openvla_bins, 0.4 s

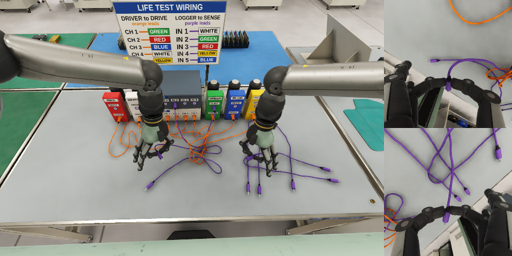R 231 113 656, -3 81 59, 68 45 -58, 5, tips 0 -13 129, 23 78 145, 0 9 130, -23 78 145. L -125 98 639, -2 81 59, 83 -32 47, 6, tips 0 14 129, 23 -78 145, 0 -10 131, -23 -78 145. Base. Head -2 53. Camera 693, 0 -60 -80

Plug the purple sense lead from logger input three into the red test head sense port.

84 108 131 118 181 192 0 128 128 129 128 128 128 128 128 128 128 128 128 90 114 136 118 67 50 0 128 128 128 128 128 128 128 128 128 128 128 128 128 128 128 128 128
